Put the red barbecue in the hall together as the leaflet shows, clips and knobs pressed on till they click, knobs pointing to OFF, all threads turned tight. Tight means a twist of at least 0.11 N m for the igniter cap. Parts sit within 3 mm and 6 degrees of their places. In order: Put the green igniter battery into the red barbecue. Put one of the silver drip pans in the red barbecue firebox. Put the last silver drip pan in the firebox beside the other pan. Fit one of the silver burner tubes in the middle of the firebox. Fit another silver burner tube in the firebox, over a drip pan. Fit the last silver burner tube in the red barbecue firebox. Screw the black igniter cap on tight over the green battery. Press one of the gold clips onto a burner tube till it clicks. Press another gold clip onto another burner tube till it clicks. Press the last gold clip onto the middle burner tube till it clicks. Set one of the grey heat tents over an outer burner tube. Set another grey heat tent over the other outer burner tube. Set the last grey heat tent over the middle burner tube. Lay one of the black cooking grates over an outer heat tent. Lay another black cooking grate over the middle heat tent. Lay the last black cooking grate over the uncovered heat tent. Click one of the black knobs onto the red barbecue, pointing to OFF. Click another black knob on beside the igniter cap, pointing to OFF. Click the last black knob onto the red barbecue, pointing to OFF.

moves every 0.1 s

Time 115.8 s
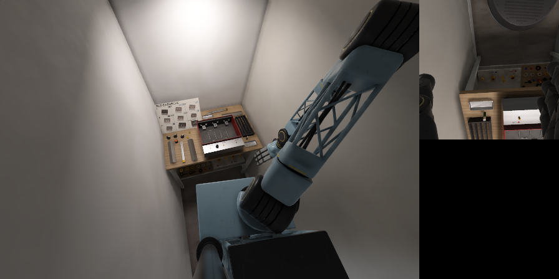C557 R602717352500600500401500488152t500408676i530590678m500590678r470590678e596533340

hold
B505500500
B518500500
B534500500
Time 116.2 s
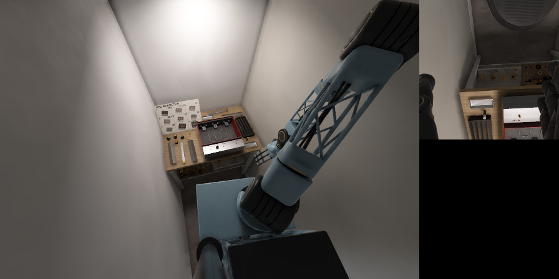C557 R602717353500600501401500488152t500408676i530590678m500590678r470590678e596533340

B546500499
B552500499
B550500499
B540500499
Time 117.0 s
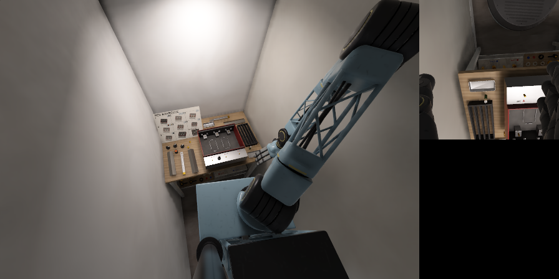C557 R602717353500600500401500488152t500408676i530590678m500590678r470590678e596533341

hold
hold
hold
hold
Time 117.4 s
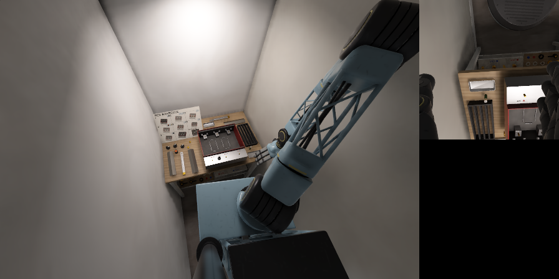C557 R602717353500600500401500488152t500408676i530590678m500590678r470590678e596533340

hold
R502499503500499499500
R506497508499498498500
R510493514499497497500
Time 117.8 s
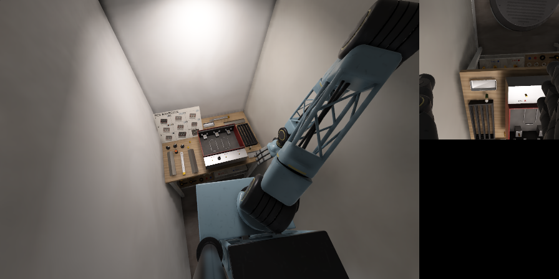C557 R603716354502600500401502486152t500408676i530590678m500590678r470590678e595533340

R514490520498495496500e492495499
R516487525498494496500e488494500
R515483530498493496500e485493501
R514478535497492496500e482491501
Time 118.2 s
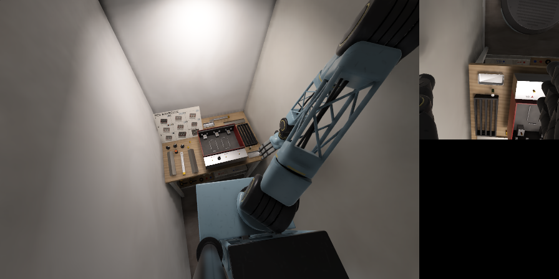C558 R610710365507600498403507477152t500408676i530590678m500590678r470590678e591530339

R511474539497492496500e481491500
R507471543497491498500e480491499
R501467544497490499500e479490499
R495464545498490501500e479490498
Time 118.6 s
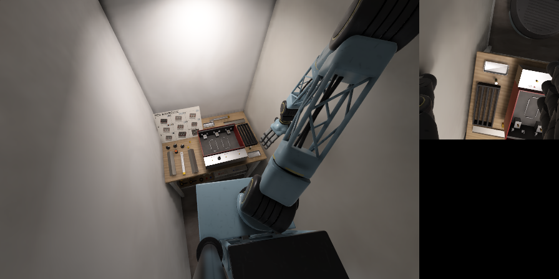C558 R612697382510599494407507464152t500411677i530590678m500590678r470590678e584526339

R490462545499490503500e480490497
R486462544500490504500t500495498e482491496
R482462542500490505500e483491496
R479464537500490506500t500498499e485493496
